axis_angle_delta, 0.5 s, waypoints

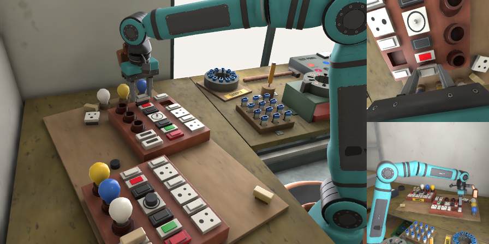R 649 -393 86, 0 0 -100, 95 31 0, 47. Base. Camera 747 477 568, -23 -80 -56, -97 26 3

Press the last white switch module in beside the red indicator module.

position: 0.1 0.0 -0.5; rotation: -0.73 0.35 -0.58 0.1; gripper: 3.6
base: 0.0 0.0 0.0
